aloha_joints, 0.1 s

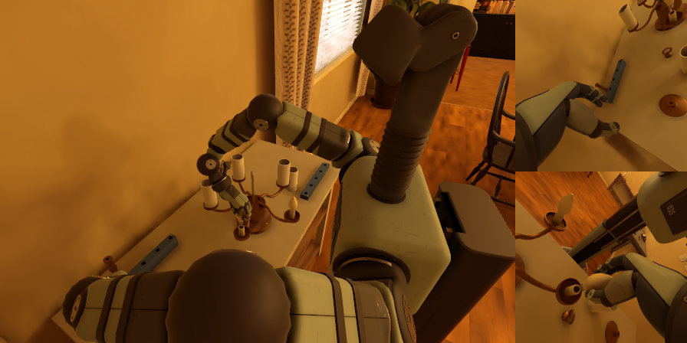R joints 122 -10 -16 85 -67 -63 -116, 419 -149 993, 0 0 -100, -96 27 0, 25, tips 13 20 104, 20 57 105, 5 57 105, -8 37 46. L joints 151 28 1 104 -7 -26 -58, 524 241 1090, -1 1 -100, -71 71 1, 42, tips 13 -12 104, 20 -66 106, 5 -67 106, -8 -34 55. Torso joints 793. Base. Camera 177 440 1642, 23 -77 -60, -96 -27 -2
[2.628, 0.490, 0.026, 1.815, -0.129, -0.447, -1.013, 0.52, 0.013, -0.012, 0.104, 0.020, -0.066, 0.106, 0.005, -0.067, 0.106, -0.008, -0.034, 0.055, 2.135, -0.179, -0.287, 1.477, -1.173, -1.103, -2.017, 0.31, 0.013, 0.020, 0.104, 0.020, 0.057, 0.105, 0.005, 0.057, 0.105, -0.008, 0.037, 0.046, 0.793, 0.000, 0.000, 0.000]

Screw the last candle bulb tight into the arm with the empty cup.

[2.628, 0.490, 0.026, 1.814, -0.129, -0.447, -1.013, 0.52, 0.013, -0.012, 0.104, 0.020, -0.066, 0.106, 0.005, -0.067, 0.106, -0.008, -0.034, 0.056, 2.119, -0.184, -0.286, 1.466, -1.164, -1.102, -2.013, 0.13, 0.015, 0.036, 0.100, 0.019, 0.049, 0.103, 0.005, 0.050, 0.102, -0.008, 0.037, 0.046, 0.793, 0.000, 0.000, 0.000]
